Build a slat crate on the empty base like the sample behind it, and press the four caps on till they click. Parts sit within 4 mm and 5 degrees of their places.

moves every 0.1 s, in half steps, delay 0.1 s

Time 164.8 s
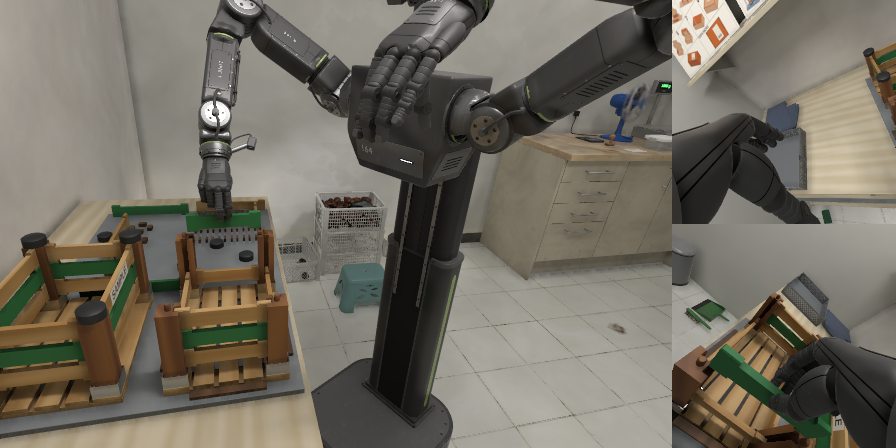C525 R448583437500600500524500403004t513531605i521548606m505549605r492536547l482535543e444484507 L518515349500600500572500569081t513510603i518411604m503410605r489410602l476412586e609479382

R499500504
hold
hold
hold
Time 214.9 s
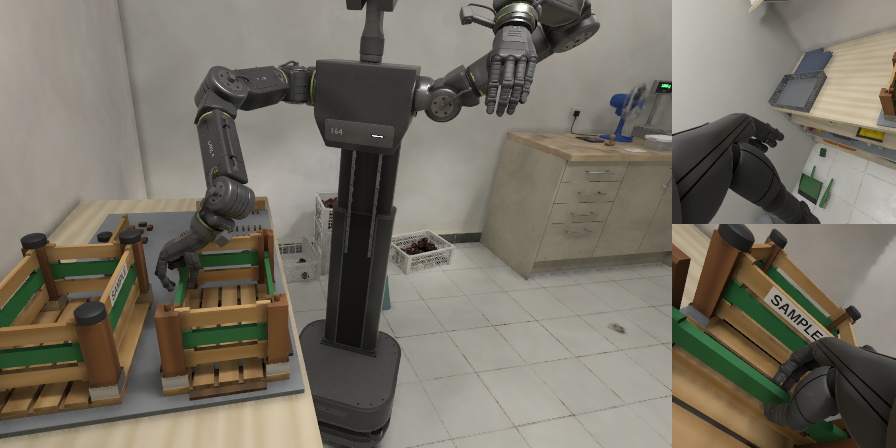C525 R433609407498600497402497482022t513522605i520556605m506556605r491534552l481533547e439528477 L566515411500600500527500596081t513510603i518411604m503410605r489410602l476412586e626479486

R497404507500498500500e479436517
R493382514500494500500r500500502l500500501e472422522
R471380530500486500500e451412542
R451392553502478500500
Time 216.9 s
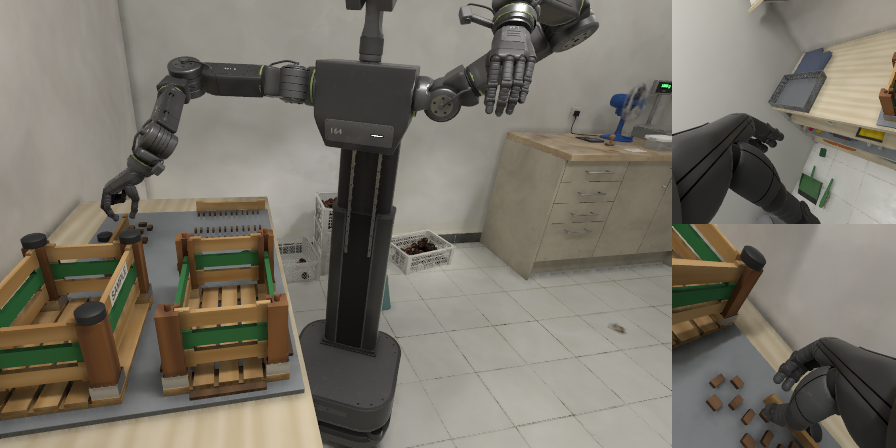C525 R376602466500600499409499459022t513522605i520556605m506556605r491534555l482532550e396527546 L565515411500600500527500596081t513510603i518411604m503410605r489410602l476412586e626479486

R416564590500518500500
R418562590500518500500
R426554580500518502500
R440544567502514502500
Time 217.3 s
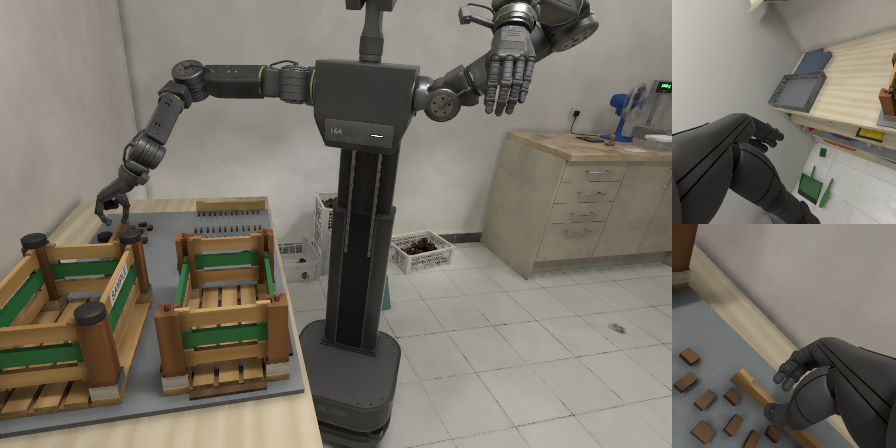C525 R362613481500600500405500469022t513522605i520556605m506556605r491534555l482532550e397530553 L565515411500600500527500596081t513510603i518411604m503410605r489410602l476412586e626479486

R462528544
R482512522500504500500
hold
hold
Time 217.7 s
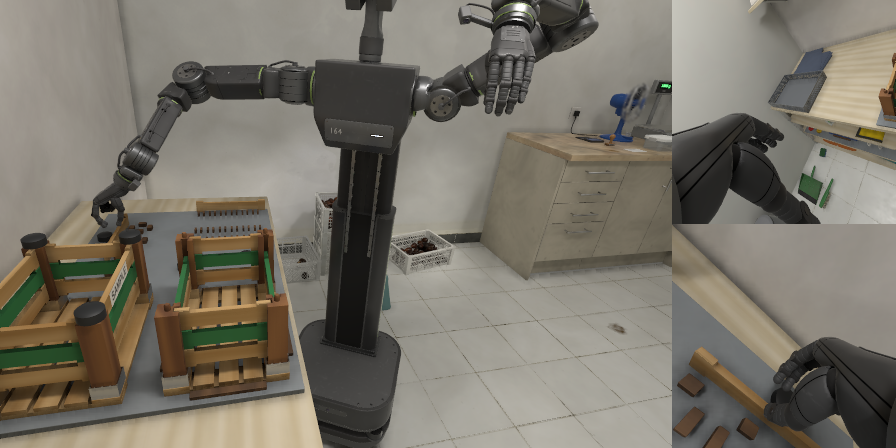C525 R354620490500600501403500475022t513522605i520556605m506556605r491534555l482532550e397531554 L565515411500600500527500596081t513510603i518411604m503410605r489410602l476412586e626479486

hold
R502498502
hold
R506498499
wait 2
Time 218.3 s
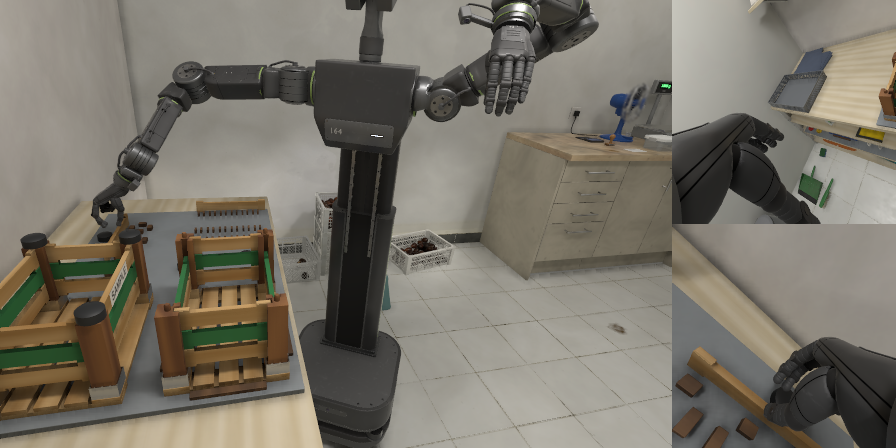C525 R354620490500600500403500476022t513522605i520556605m506556605r491534555l482532550e397531554 L565515411500600500527500596081t513510603i518411604m503410605r489410602l476412586e626479486

hold
hold
R502512502
R504526501
R503538504
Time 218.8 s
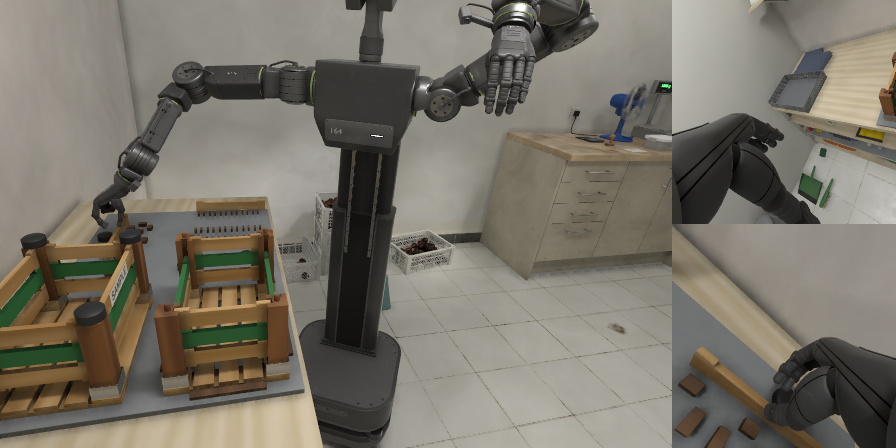C525 R354621490500600500403500476022t513522605i520556605m506556605r491534555l482532550e397531554 L565515411500600500527500596081t513510603i518411604m503410605r489410602l476412586e626479486

R503542504t500504500i500498500m500497500e502518477
R502540502t500506500i500495500m500495500
R502532502t500506500m500495500
R502518502t500506500i500495500m500494500
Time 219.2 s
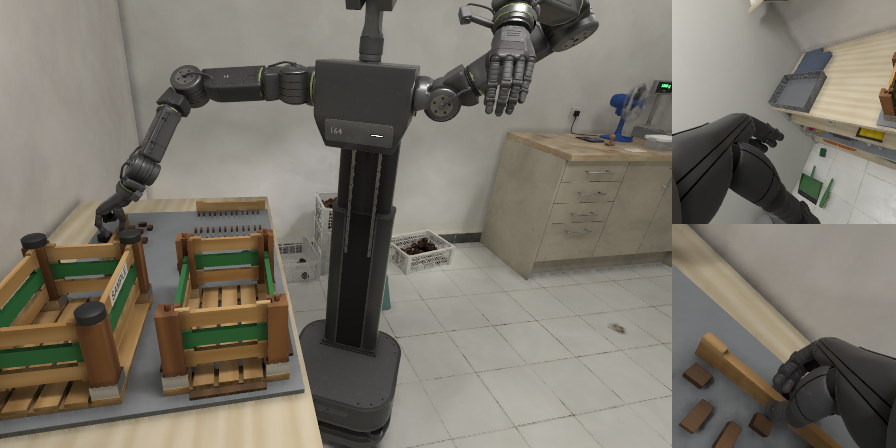C525 R354628490500600500403500476015t513526605i520553605m506553605r491534555l482532550e397533550 L565515411500600500527500596081t513510603i518411604m503410605r489410602l476412586e626479486

R502508502t500505500i500495500m500494500
Rt500505500i500495500m500494500
Rt500501500i500495500m500499500
Rt500504499i500499500m500498499
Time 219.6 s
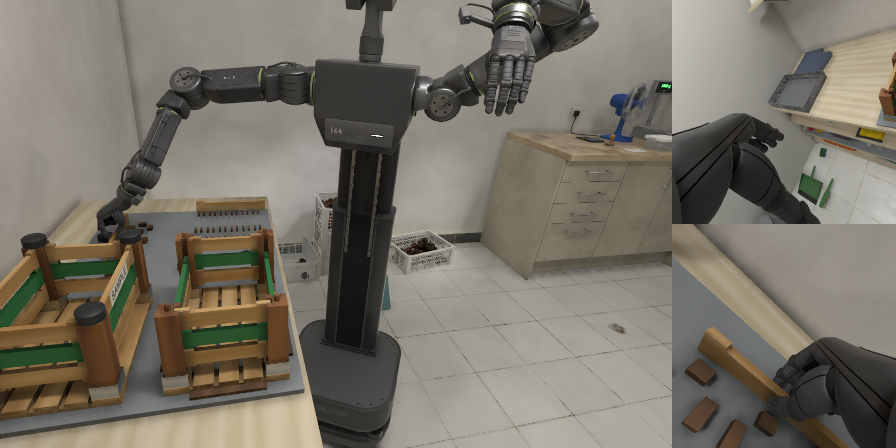C525 R354629490500600500403500476006t513529605i520548606m506548606r491534555l482532550e397535548 L565515411500600500527500596081t513510603i518411604m503410605r489410602l476412586e626479486

Rt501511496i499497498m499495497r500500499l501501499
R502484502t501516494i499495497m499493496r500500498l501501498
R502456500t501517493i499493497m499492496
R511424492500498500500t501516494i499492497r500500498l501500498
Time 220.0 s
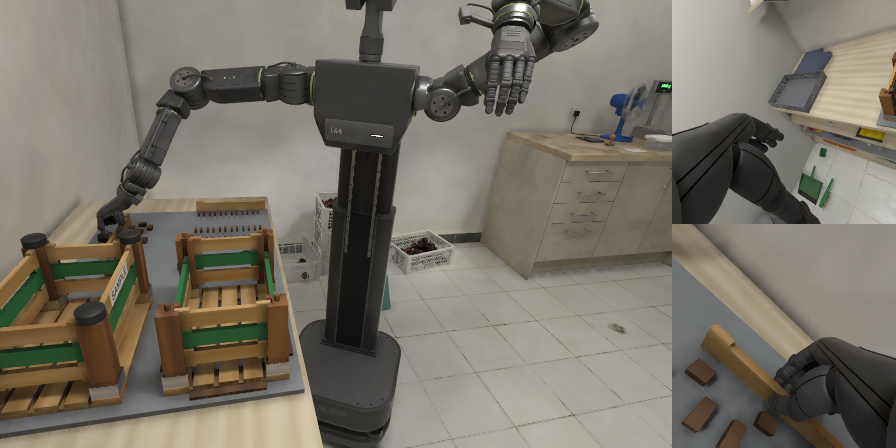C525 R354628490500600500403500476004t513531605i520549605m505548605r491534554l482533548e397534548 L565515411500600500527500596081t513510603i518411604m503410605r489410602l476412586e626479486

R525400474500490500500r500500498l500500498
R542390457500482500500r500500498
R555390440500476500500
R563396430500474500500r500500498l500501498
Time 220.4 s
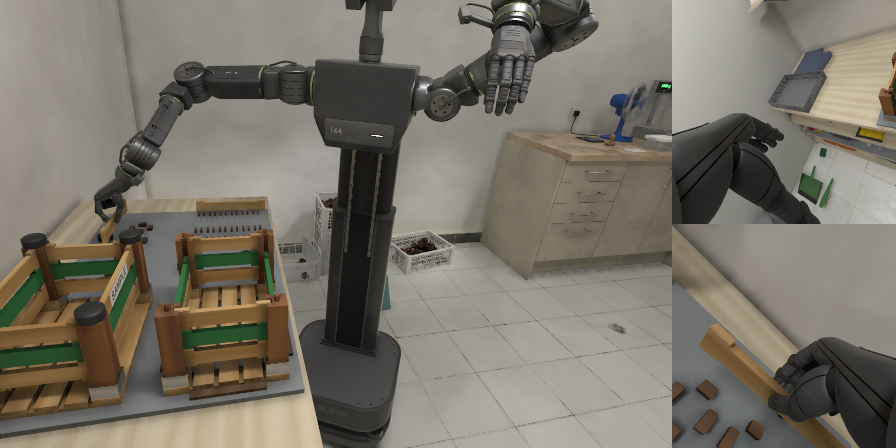C525 R359613485500600500405500470004t513531604i520548605m505548605r491534551l482533546e397531555 L565515411500600500527500596081t513510603i518411604m503410605r489410602l476412586e626479486

R566400425500472500500
R568404425500472500500
R570406425500472500500r500501498l500501498
R574412422500476500500
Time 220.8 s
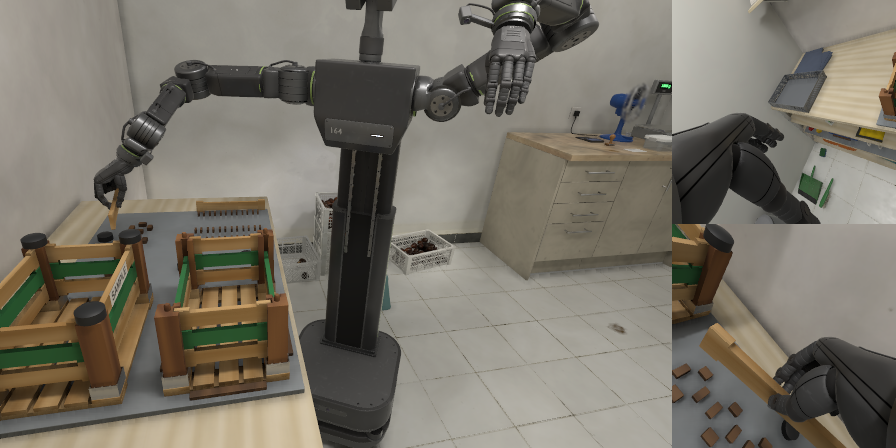C525 R369596472500600500411500455004t513531604i520548605m505548605r491534550l482534545e397529556 L565515411500600500527500596081t513510603i518411604m503410605r489410602l476412586e626479486

R577418417500480500500
R582430410500486498500e497480425 Le500502498
R585438405r500501499
R586450403500498500500
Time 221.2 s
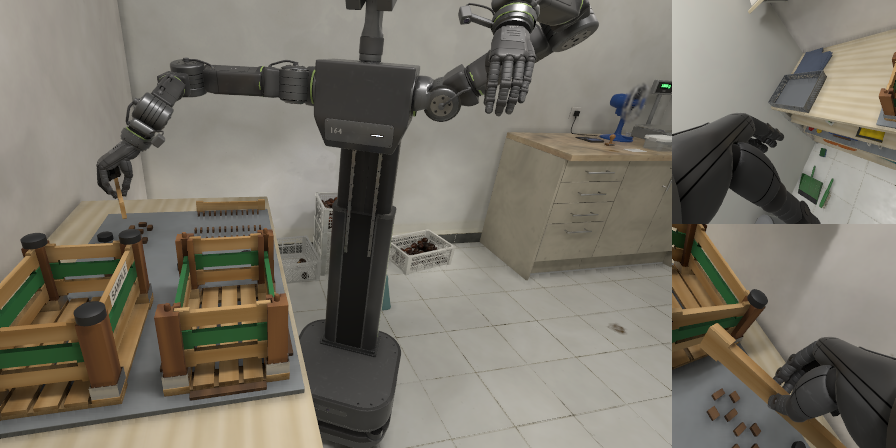C525 R382583458500600500416500445004t513531604i520548605m505548605r492535548l481535543e396527548 L565515411500600500527500596081t513510603i518411604m503410605r489410602l476412586e626479486

R590460402500504500500
R592472402500508500500e524472377
R594482399500512500500e537460368
R594488399498516500500e551450361
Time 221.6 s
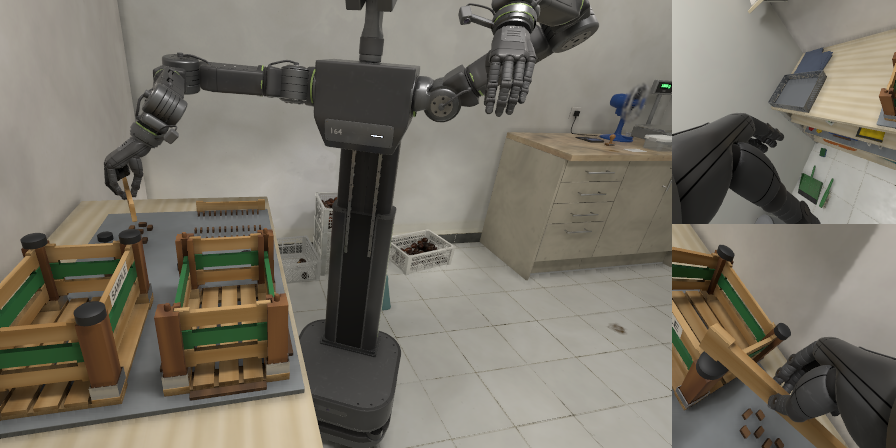C525 R397577441500600501415501447004t513531604i520548605m505548605r492536547l481535543e398523530 L565515411500600500527500596081t513510603i518411604m503410605r489410602l476412586e626479486

R593492397498520500500e567444360
R593496397498520500500e586438360
R593496397500520500500e603444363
R592496398498520500500e613462371
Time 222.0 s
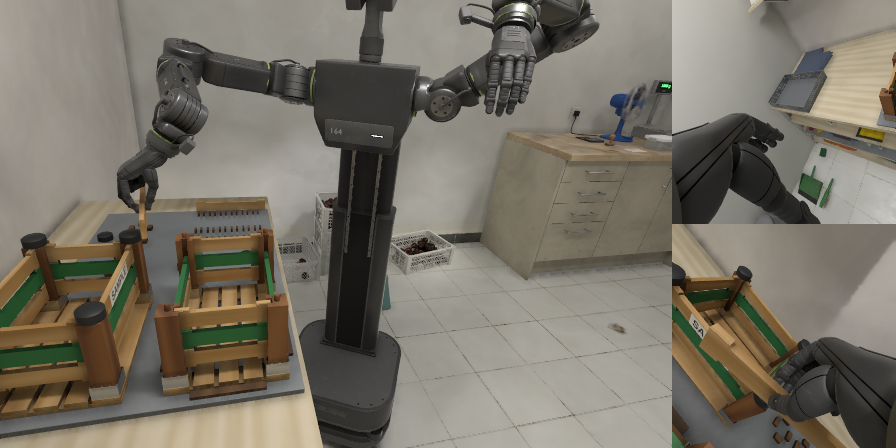C525 R412576423500600501410501457004t513531604i520548605m505548605r492536547l481535543e408514507 L565515411500600500527500596081t513510603i518411604m503410605r489410602l476412586e626479486

R592496398498522500500e620488380
R592502400498522500500e630508388
R590510402498520500500e638532395
R577526419498516500500e623550414
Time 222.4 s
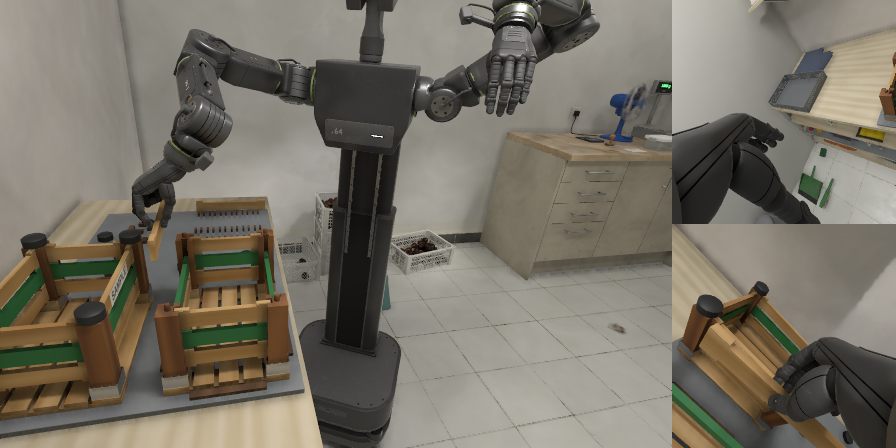C525 R428576406500600501405501469004t513531604i520548605m505548605r492536547l481535543e427510486 L565515411500600500527500596081t513510603i518411604m503410605r489410602l476412586e626479486

R551548449498510500500e586560442
R526554478e549550468
R505540497
hold
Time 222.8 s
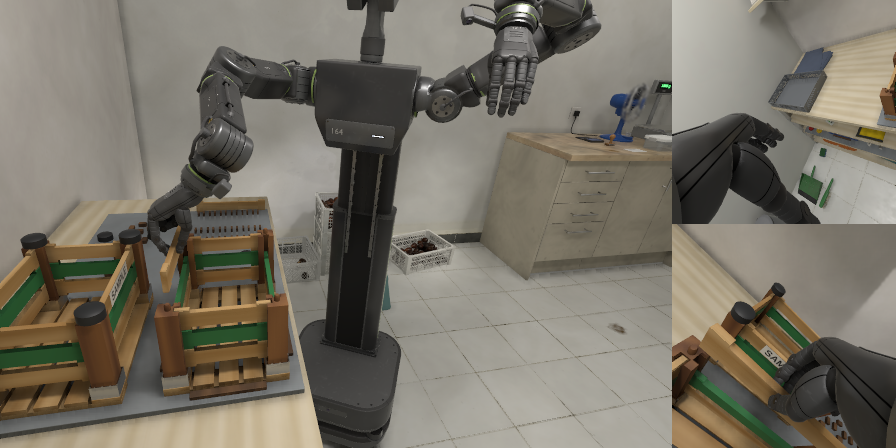C525 R436584396500600501403500475004t513531604i520548605m505548605r492536547l481535543e444517475 L566516411500600500527500596081t513510603i518411604m503410605r489410602l476412586e627479486

hold
hold
hold
hold
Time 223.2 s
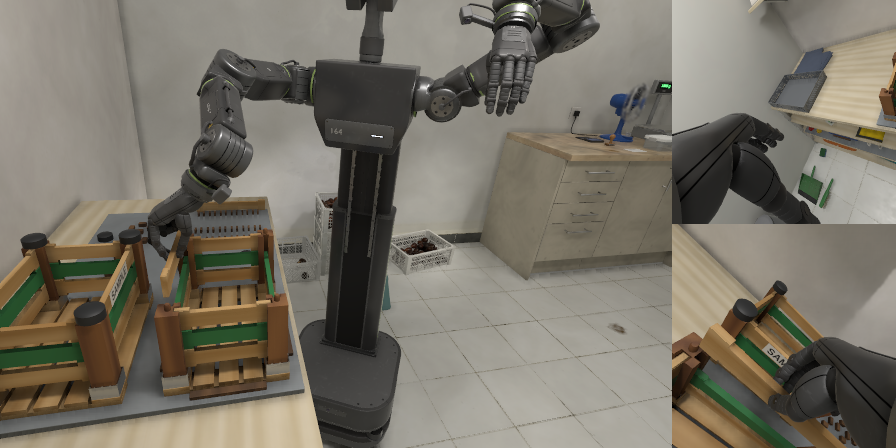C525 R436585396500600500403500475004t513531604i520548605m505548605r492536547l481535543e444519475 L566515411500600500527500596081t513510603i518411604m503410605r489410602l476412586e627479486

hold
R497498505
R495498507
hold
R497500505
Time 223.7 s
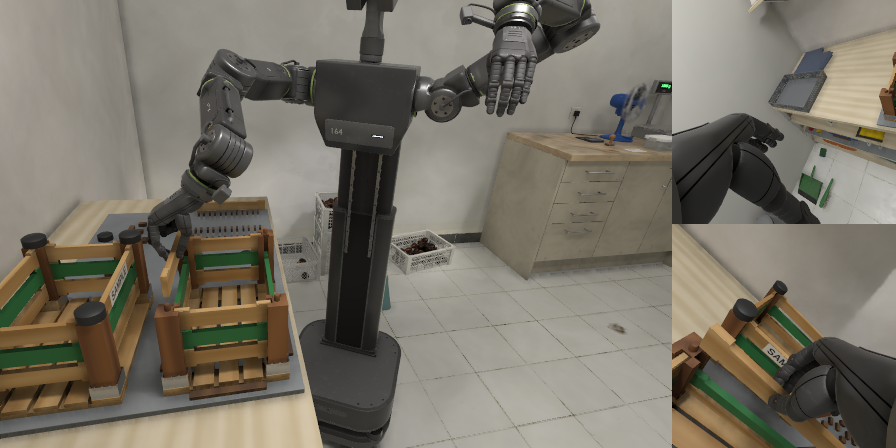C525 R436585396500600500403500475004t513531604i520548605m505548605r492536547l481535543e444519475 L566515411500600500527500596081t513510603i518411604m503410605r489410602l476412586e627479486

Rt501515495i498491497
hold
hold
R499504504504500501500
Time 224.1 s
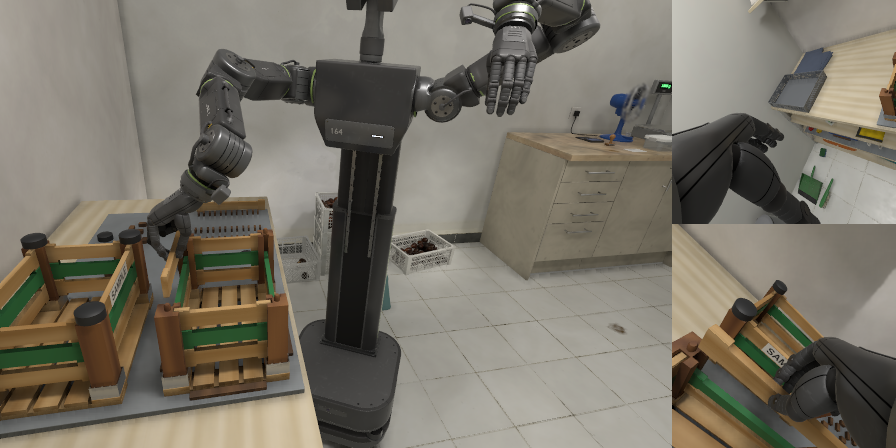C525 R436585396500600500403500475004t513531605i520548605m505548605r492536547l481535543e444519475 L566515411500600500527500596081t513510603i518411604m503410605r489410602l476412586e627479486

R499508504507500503500
R499512504
R498514502
R499516504
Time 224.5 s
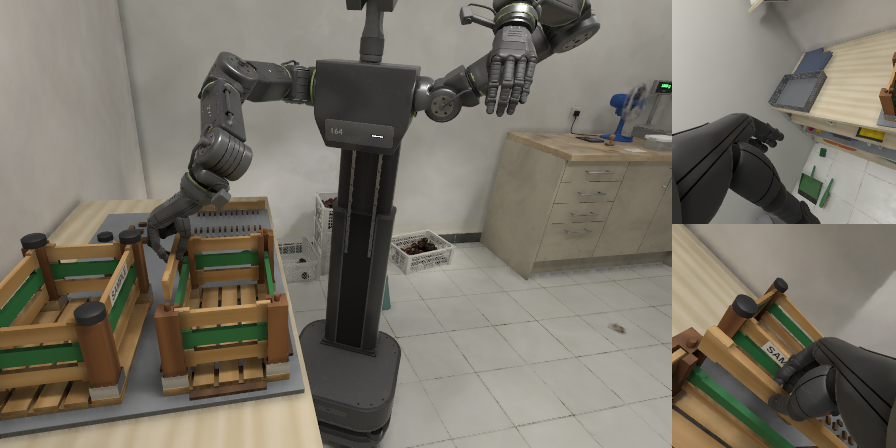C525 R436586397499600503403500475004t513531605i520548605m505548605r492536547l481535543e445520474 L566515411500600500527500596081t513510603i518411604m503410605r489410602l476412586e627479486

R499516504
R499520504
R499522504
R499516504
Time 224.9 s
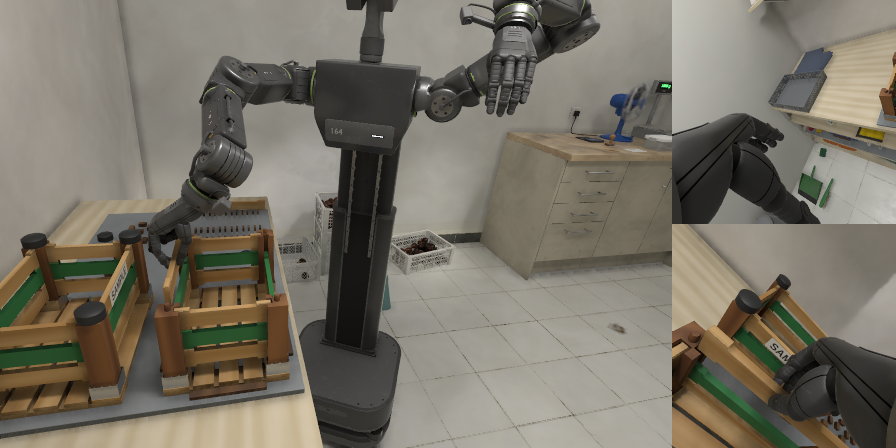C525 R436589397499600503403500475004t513531605i520548605m505548605r492536547l481535543e446522474 L566515411500600500527500596081t513510603i518411604m503410605r489410602l476412586e627479486

hold
R499502504
hold
hold
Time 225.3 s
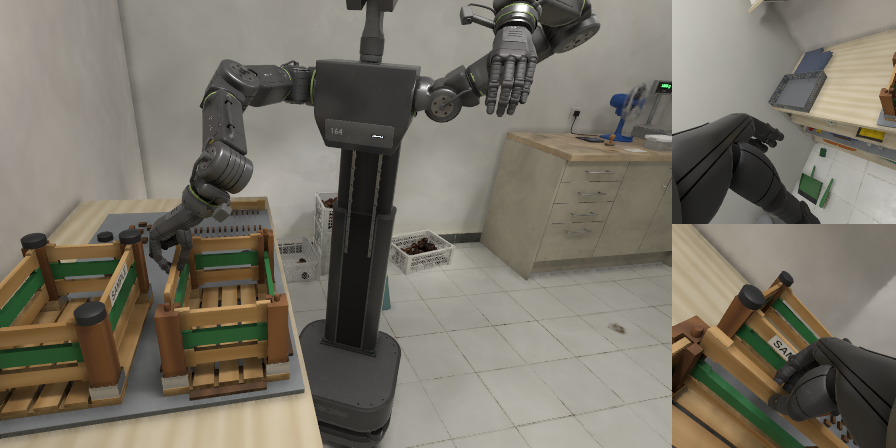C525 R436592397499600503403500475004t513531605i520548605m505548605r492536547l481535543e446524474 L566515411500600500527500596081t513510603i518411604m503410605r489410602l476412586e627479486

hold
R499518504
R499534504498498500500
R499540504
R498532502498500498500t501512496i498494498m500494498
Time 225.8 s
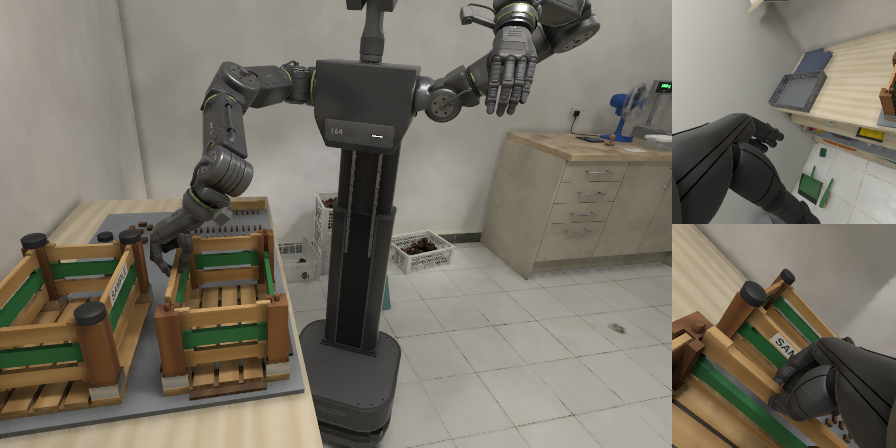C525 R436594397499600503403500474004t513531605i520548605m505548605r492536547l481535543e446525473 L566515411500600500527500596081t513510603i518411604m503410605r489410602l476412586e627479486

R499520504t500504499i499498499m500498499
R499510504t500499500i500501500m500501500
Rt500499500i501501500m500501500
Rt500498500i501502500m500502500
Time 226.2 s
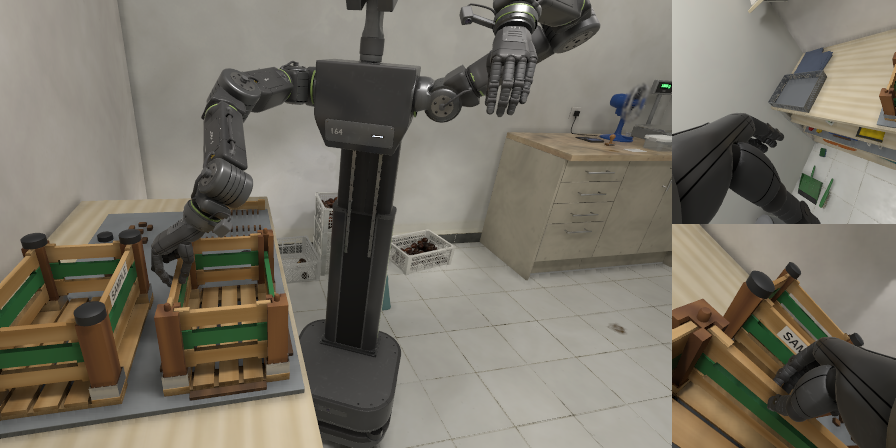C525 R435599397499600502403500475006t513530605i519549605m505548606r492536547l481535543e446528473 L566515411500600500527500596081t513510603i518411604m503410605r489410602l476412586e627479486

Rt500498500i500502500m500503500
Rt500494500i500505500m500506500r500500501l500500501
Rt500494500i500506500m500506500r500499504l500500502
Rr500499503l501498504
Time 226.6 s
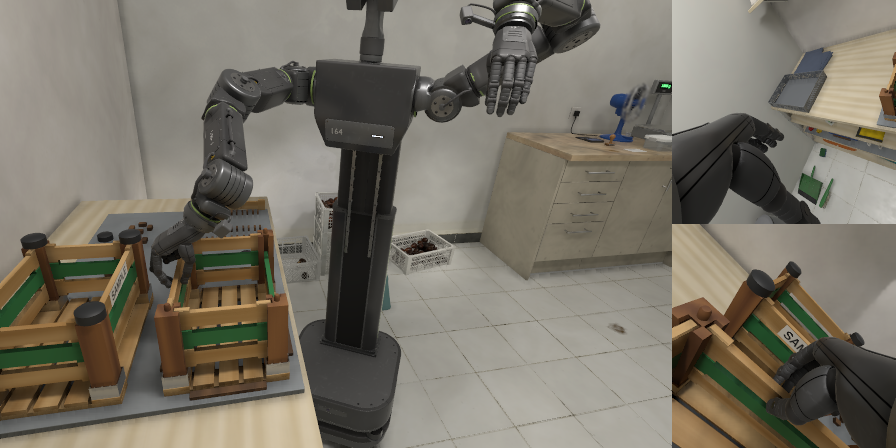C525 R435599397499600502403500474015t513526605i520552605m505553606r492536548l481535543e446528473 L566515411500600500527500596081t513510603i518411604m503410605r489410602l476412586e627479486

Rr500499506l500499503
Rt500499499r500499504l501498504
R499482504r500499504l500499503
R499454504500498500500r500500502l501499502
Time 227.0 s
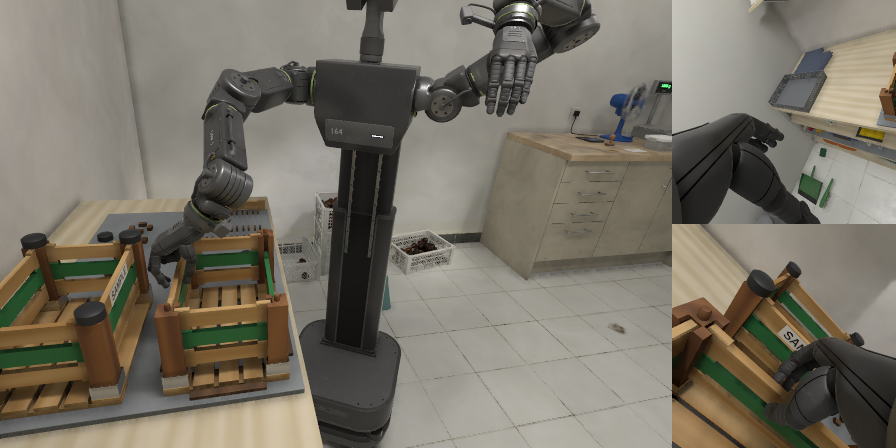C525 R435599397499600502403500474021t513522605i520556605m505556606r492534554l482533548e446528473 L566515411500600500527500596081t513510603i518411604m503410605r489410602l476412586e627479486

R489436518500490500500l500500501
R473438546500476500500l500500501e424424540
R458452574500462500500
R449464590500456500500
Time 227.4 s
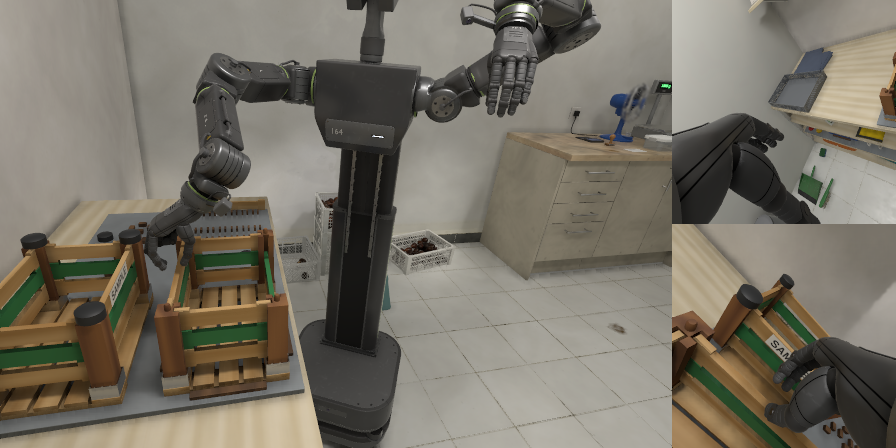C525 R433590400499600502406499467021t513522604i520556605m505556606r492534555l482533550e440521476 L566516411500600500527500596081t513510603i518411604m503410605r489410602l476412586e627479486

R448470594500452498500
R450474594502452498500e387478607
R454476587502454498500e396500609
R459478578502460498500e412512601
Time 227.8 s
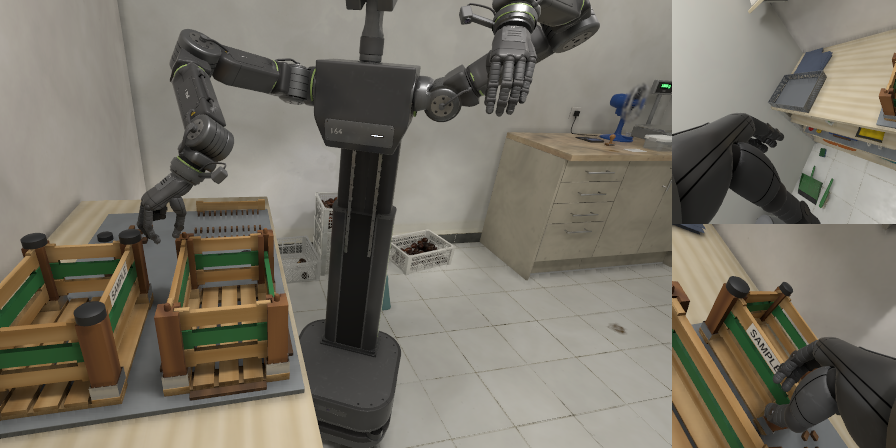C525 R425585415499600501418499442022t513522604i520556605m505556606r492534555l482532550e421510491 L565515411500600500527500596081t513510603i518411604m503410605r489410602l476412586e627479486

R469484557500470500500
hold
R495496515
hold
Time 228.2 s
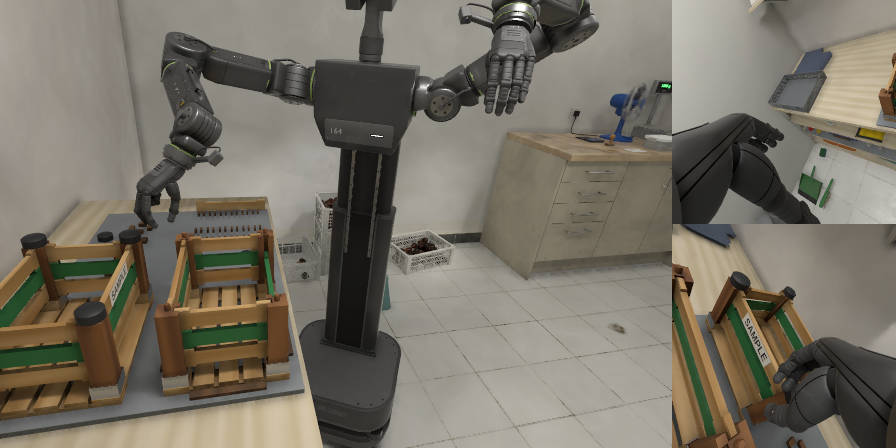C525 R420583424498600501429499430022t513522604i520556605m505556606r492534555l482533550e409511506 L565515411500600500527500596081t513510603i518411604m503410605r489410602l476412586e627479486

hold
hold
hold
hold
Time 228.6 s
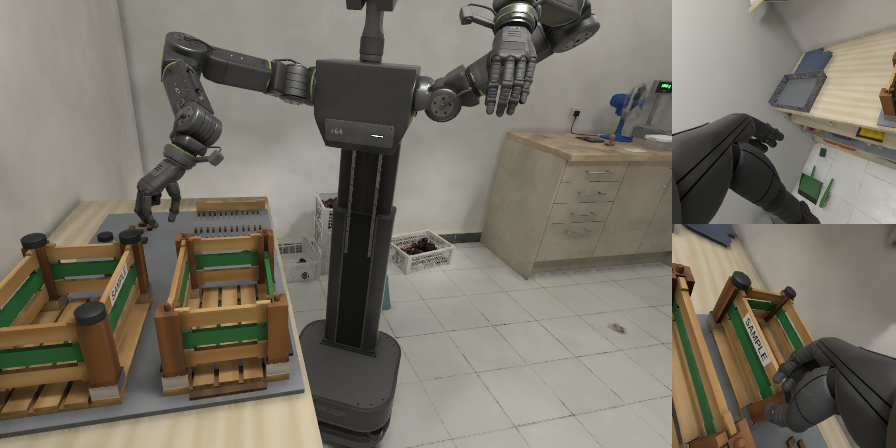C525 R420583424498600501429500430022t513522604i520556605m505556606r492534555l482533550e409511506 L565515411500600500527500596081t513510603i518411604m503410605r489410602l476412586e626479486

R500498502
hold
hold
B500502497
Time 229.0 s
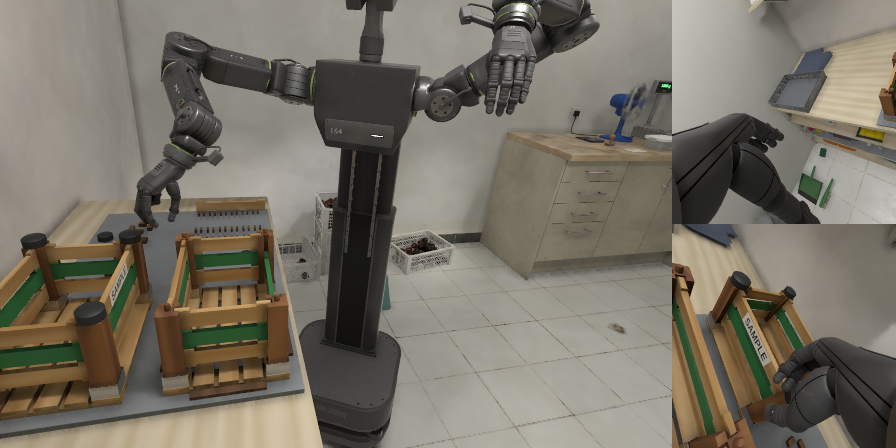C525 R420583424499600501429500430022t513522604i520556605m505556606r492534555l482532550e409511506 L565515411500600500527500596081t513510603i518411604m503410605r489410602l476412586e626479486

B500510486
B500520471
R506498501500500500500 B501531456
B502539445
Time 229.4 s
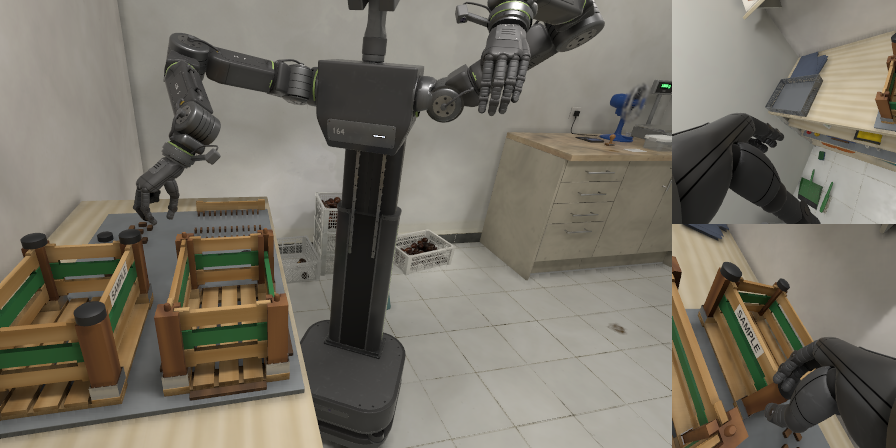C525 R417583429499600501425500434022t513522604i520556605m505556606r492534555l482533550e411511510 L561515408501600500532500595081t513510603i518411604m503410605r489410602l476412586e628479481

B502546435
R504498499 B502551429
B503553425
B504552425
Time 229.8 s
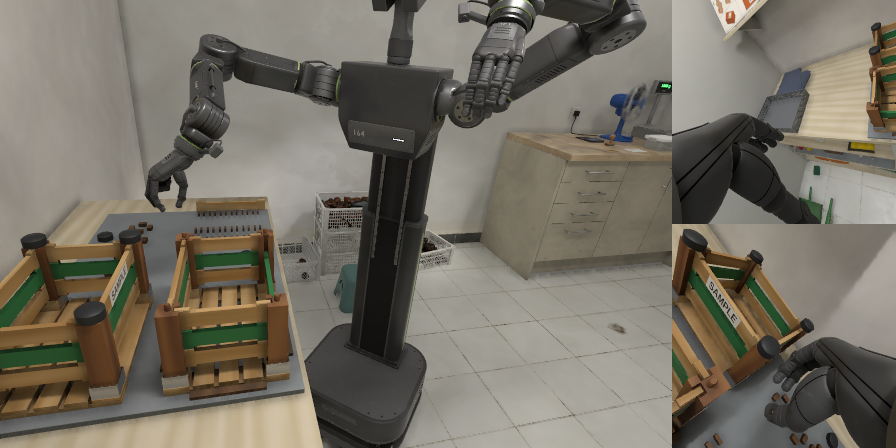C525 R416583445499600501414500450022t513522604i520556605m505556606r492534555l482533550e424511525 L554515397500600500550500587081t513510603i518411604m503410605r489410602l476412586e631479458

B503549429
B502544437
B501537447
B501528459
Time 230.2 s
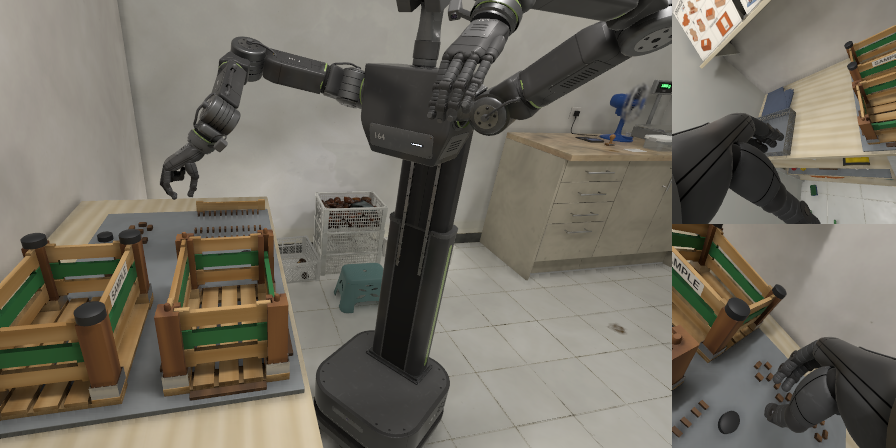C525 R417583462499600502405500468022t513522604i520556605m505556606r492534555l482533550e440511540 L542516387500600500566500575081t513510603i518411604m503410605r489410602l476412586e630479431

B501518474
B500508489
hold
hold
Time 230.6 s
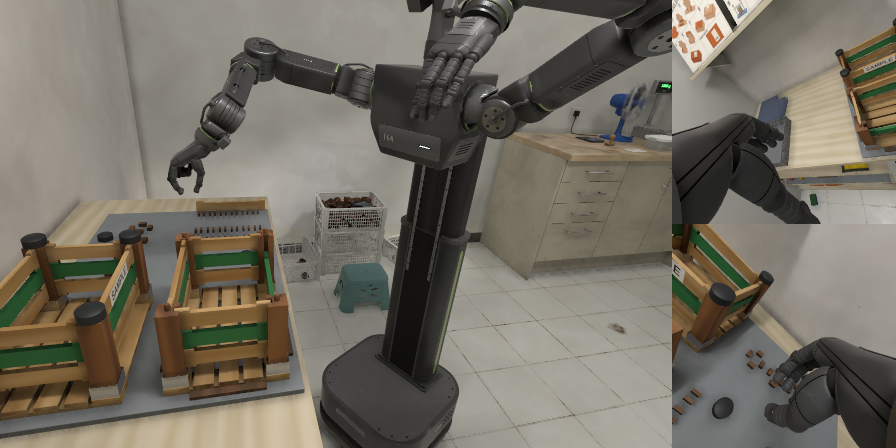C525 R418583468499600502403500474022t513522604i520556605m505556606r492534555l482533550e448511545 L538516385500600500571500571081t513510603i518411604m503410605r489410602l476412586e627479420

hold
hold
hold
hold
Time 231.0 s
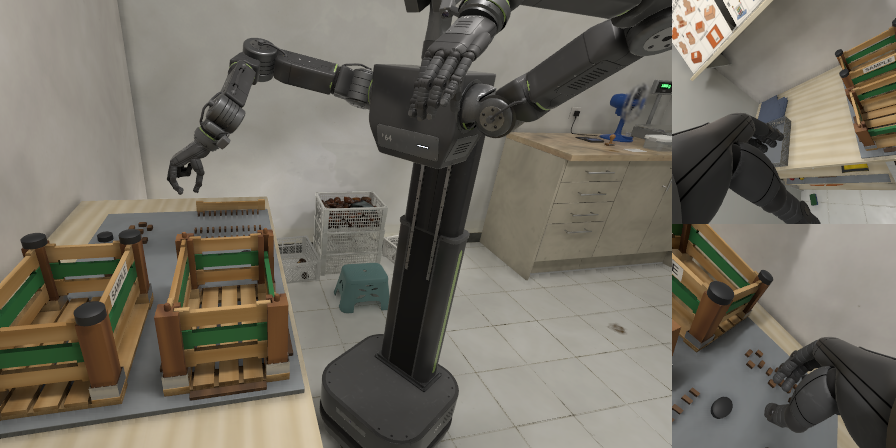C525 R418583468499600502403500474022t513522604i520556605m505556606r492534555l482533550e448511545 L538515386500600500571500571081t513510603i518411604m503410605r489410602l476412586e628479421

hold
hold
R501506524500490500500e497512527
R501516545500480500500e496528560
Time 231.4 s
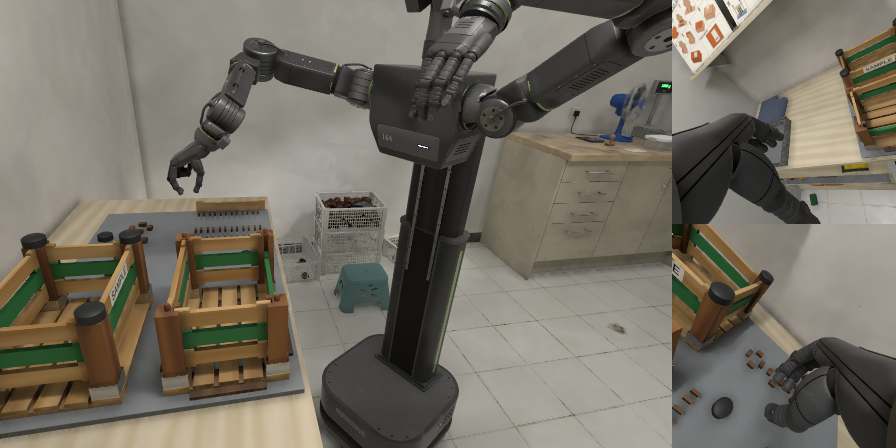C525 R418583468499600502404500474022t513522604i520556605m505556606r492534555l482533550e448511545 L538515385500600500571500571081t513510603i518411604m503410605r489410602l476412586e628479421

R501526573500468500500e499540594
R502532589498460500500e506550619
R502536602500456500500
R501536604500454500500
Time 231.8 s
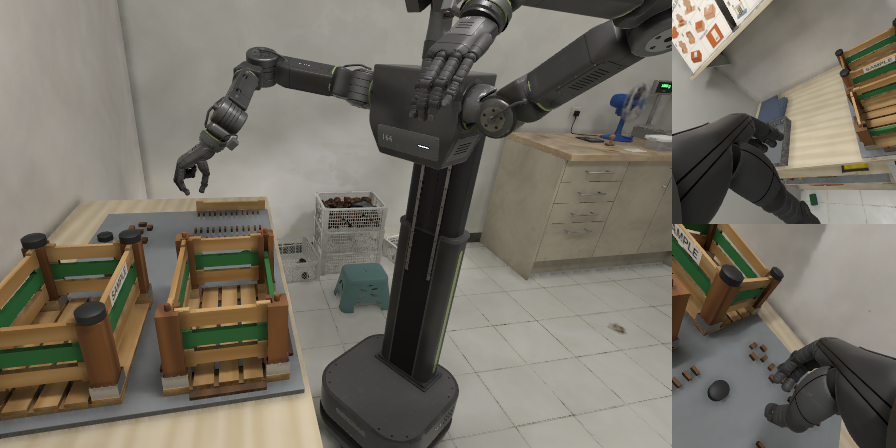C525 R418587480499600501410500456022t513522604i520556605m505556606r492534555l482533550e448517559 L538515385500600500571500571081t513510603i518411604m503410605r489410602l476412586e628479421

R503538604500454498500e536538619
R502538602500454498500e541538610
R502538602500454498500
R500536602500452500500
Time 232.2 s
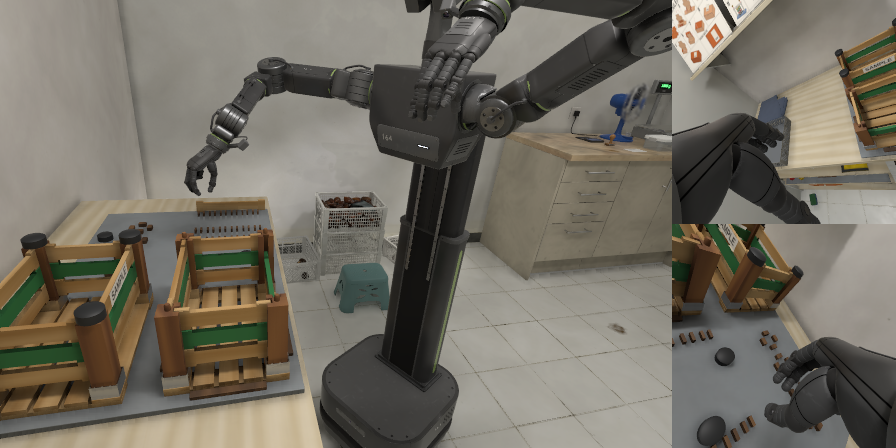C525 R418594497499600501425500434022t513522604i520556605m505556606r492534555l482533550e453524579 L538515385500600500571500571081t513510603i518411604m503410605r489410602l476412586e628479421

R503538604500452500500
R503538604500452500500
R501538604500454500500
R500538602500454500500
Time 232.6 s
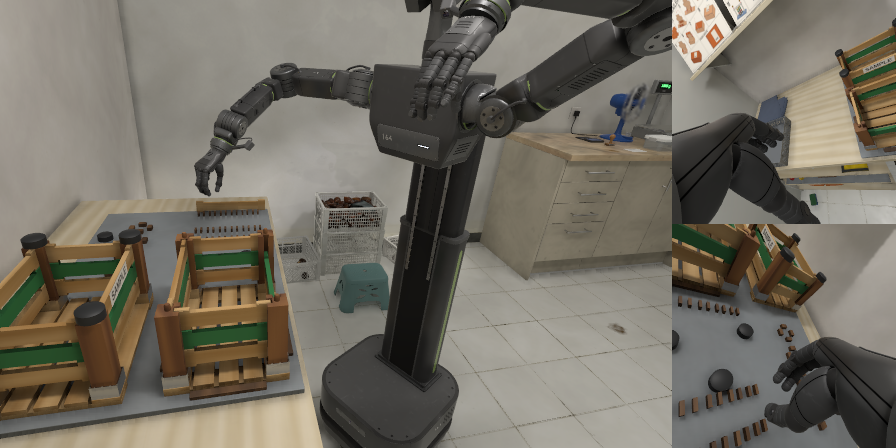C525 R418600514500600501446501416022t513522604i520556605m505556606r492534555l482533550e462528594 L538515386500600500571500571081t513510603i518411604m503410605r489410602l476412586e627479420

R500538602500454500500
R502538602500452500500
R502536602500452500500
R502536602500452500500
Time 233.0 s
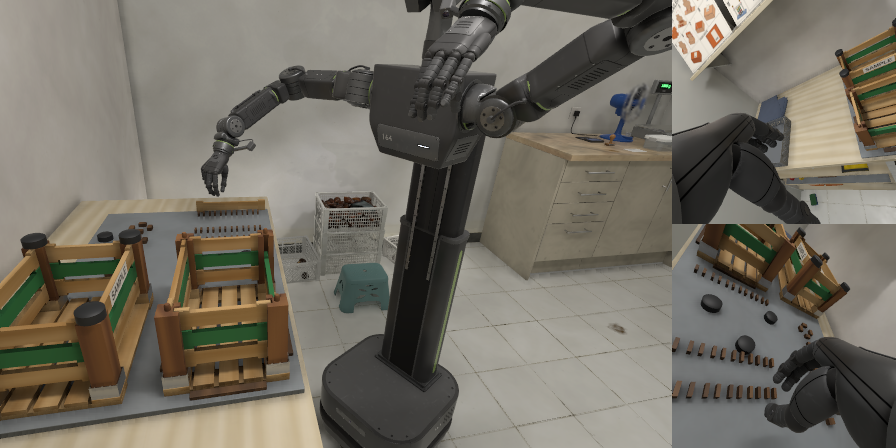C525 R418607532500600501470501405022t513522604i520556605m505556606r492534555l482533550e468530601 L537515386500600500571500571081t513510603i518411604m503410605r489410602l476412586e627479420

R502536600500452500500
R502536600500452500500e494496499
R502536600500452500500
R502536600500452500500
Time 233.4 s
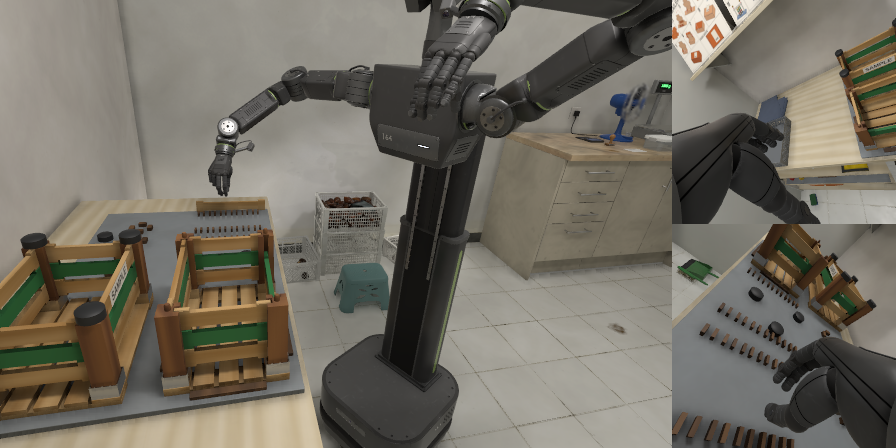C525 R418613549500600501497501400022t513522604i520556605m505556606r492534555l482533550e471531603 L537515386500600500571500571081t513510603i518411604m503410605r489410602l476412586e627479420

R501532587500458500500
R501526573500466500500
R501516547500478500500
hold
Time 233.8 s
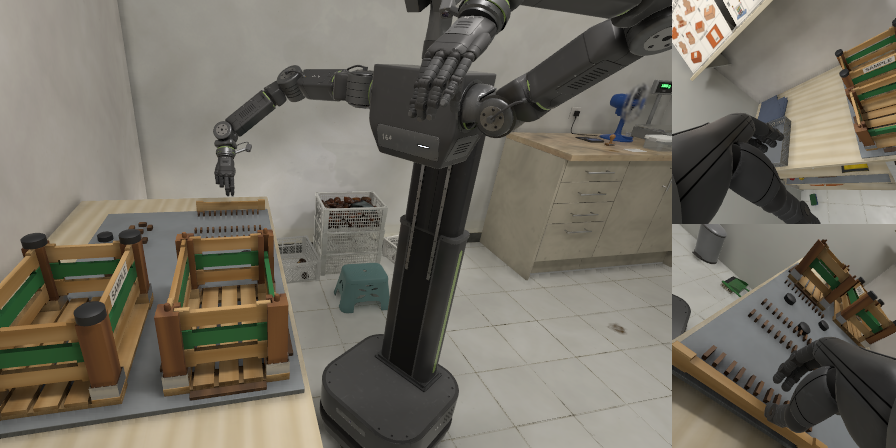C525 R418619563500600500520500402022t513522604i520556605m505556606r492534555l482533550e468531601 L537515386500600500571500571081t513510603i518411604m503410605r489410602l476412586e627479420

hold
hold
hold
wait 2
R504498497
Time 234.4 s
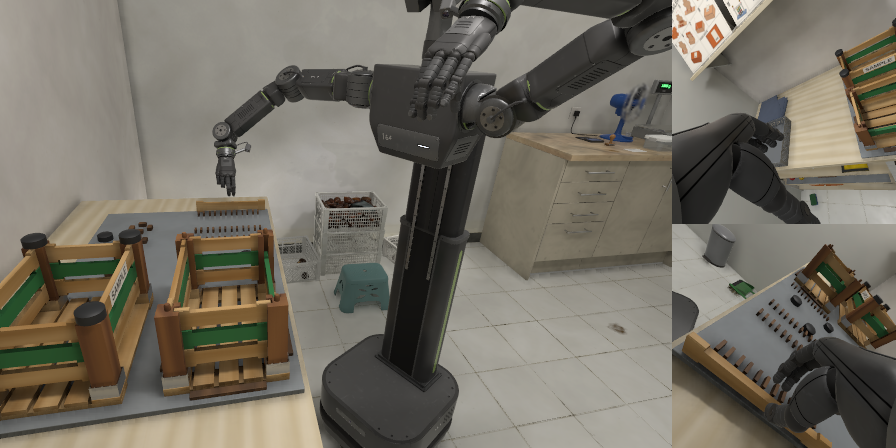C525 R418620565500600500523500403022t513522604i520556605m505556606r492534555l482533550e467531599 L537515386500600500571500571081t513510603i518411604m503410605r489410602l476412586e627479420

hold
hold
hold
hold
R501506494500498500500
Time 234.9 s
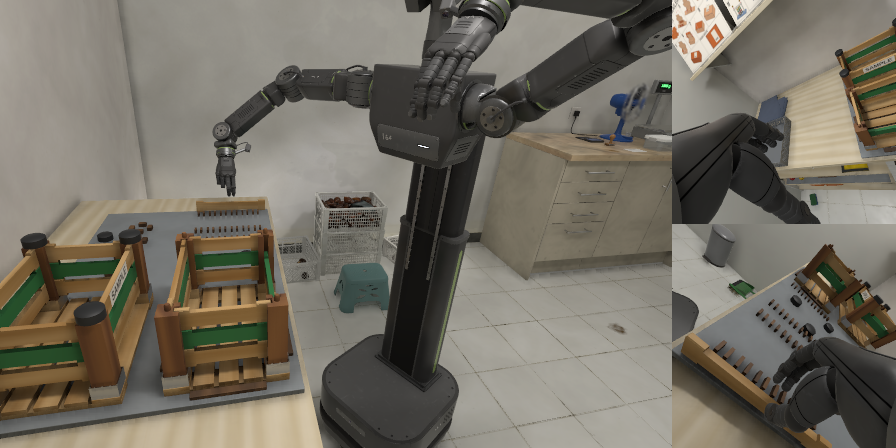C525 R418620564500600500523500403022t513522604i520556605m505556606r492534555l482533550e467531599 L537515386500600500571500571081t513510603i518411604m503410605r489410602l476412586e627479420

R500514488
R500530488
R500540492498498502500t500502500i500497500m500496499
R502542498t500504500i500495500m500494499e480518469
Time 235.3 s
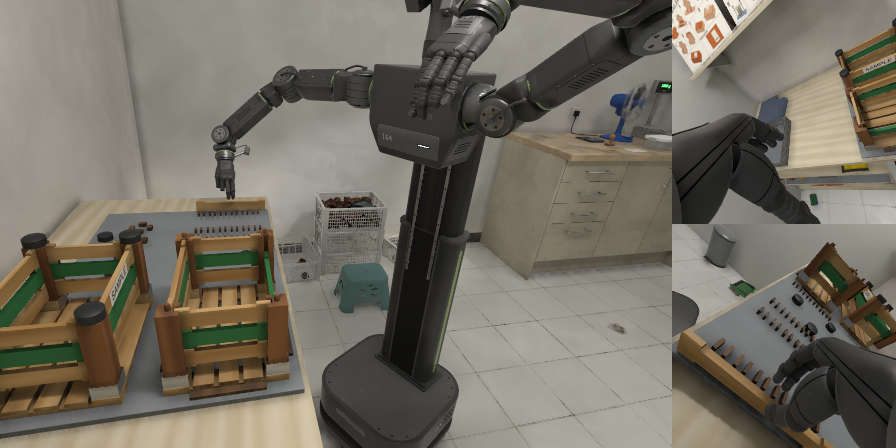C525 R417623563500600500524500403021t513522604i520556605m505556606r492534555l482533550e465532597 L537515386500600500571500571081t513510603i518411604m503410605r489410602l476412586e627479420

R502538500i500495500e487522478
R504524499500500500500t500504500i500494500m500495500
Rt500503500i500494500m500496500
R502502500t500503500i500494500m500496500
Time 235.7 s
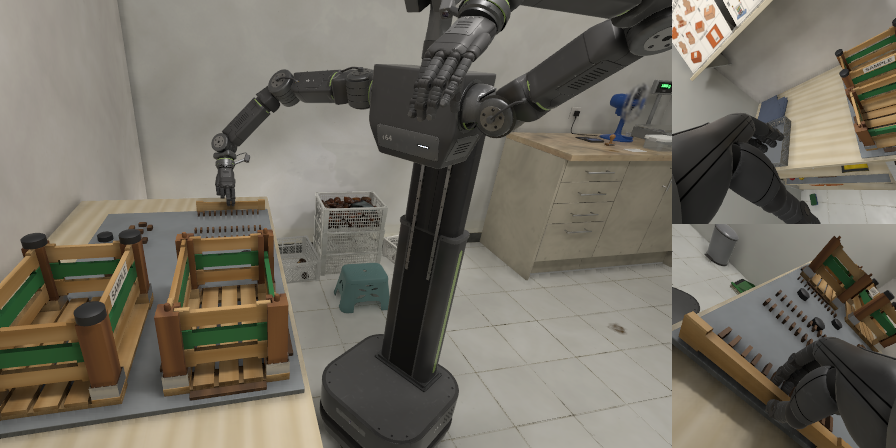C525 R417629562500600500525500403011t513526604i520550606m505550605r492534555l482533550e462534593 L537515386500600500571500571081t513510603i518411604m503410605r489410602l476412586e627479420

Rt500503500i500494500m500495500
Rt500499500i500497500m500495500
Rt500501500m500499500
R504482499t501507498i498496498m500499499
